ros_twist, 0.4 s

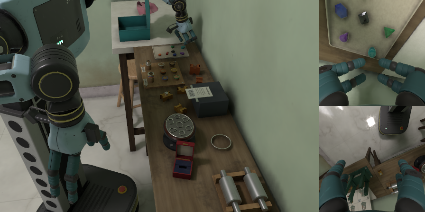R 353 -341 264, 0 0 -100, 0 100 0, 112, tips 19 -66 131, 19 66 131, -19 66 131, -19 -66 131. L 312 666 28, 17 17 -97, -72 69 0, 23, tips 19 19 109, 19 -19 109, -19 -19 109, -19 19 109. Base. Camera 620 -629 717, -26 72 -64, 95 32 -1

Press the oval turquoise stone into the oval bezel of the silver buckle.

right_twist: {linear: {x: 0.000, y: 0.000, z: 0.000}, angular: {x: 0.00, y: 0.00, z: 0.00}}
right_gripper: {position: 0.112}
right_thumb: {thumb_x: 0.000, thumb_y: 0.000, thumb_z: 0.000}
right_index: {index_x: 0.000, index_y: 0.000, index_z: 0.000}
right_middle: {middle_x: 0.000, middle_y: 0.000, middle_z: 0.000}
right_ring: {ring_x: 0.000, ring_y: 0.000, ring_z: 0.000}
left_twist: {linear: {x: -0.002, y: 0.001, z: -0.052}, angular: {x: 0.03, y: 0.00, z: 0.02}}
left_gripper: {position: 0.023}
left_thumb: {thumb_x: 0.000, thumb_y: 0.000, thumb_z: 0.000}
left_index: {index_x: 0.000, index_y: 0.000, index_z: 0.000}
left_middle: {middle_x: 0.000, middle_y: 0.000, middle_z: 0.000}
left_ring: {ring_x: 0.000, ring_y: 0.000, ring_z: 0.000}
cmd_vel: {linear: {x: 0.000, y: 0.000}, angular: {z: 0.000}}
